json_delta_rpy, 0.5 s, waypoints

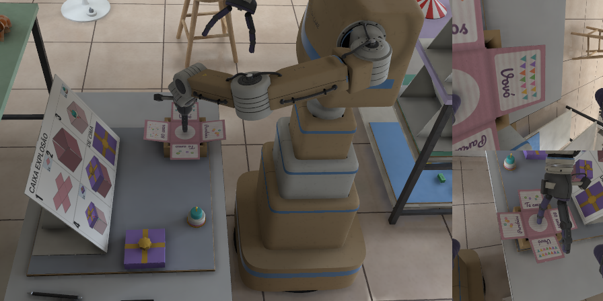R 335 -39 300, 33 66 -68, 94 -27 20, 126, tips 0 -74 146, 0 74 147. L 468 46 113, 0 -61 -79, 0 -79 61, 126, tips 0 74 146, 0 -74 146. Base. Camera 457 1239 1203, -7 -67 -73, -100 6 5

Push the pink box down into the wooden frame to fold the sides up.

{"right": {"position": {"x": 0.0, "y": -0.9, "z": -0.1}}, "left": {"position": {"x": -0.6, "y": 0.2, "z": -36.5}, "rotation": {"roll": -0.1, "pitch": -0.2, "yaw": 0.1}, "thumb": {"thumb_x": 0.0, "thumb_y": -0.2, "thumb_z": 0.1}, "index": {"index_x": 0.0, "index_y": -1.1, "index_z": -0.1}}, "base": {"forward": 0.0, "left": -0.6, "turn_left": 0.0}}
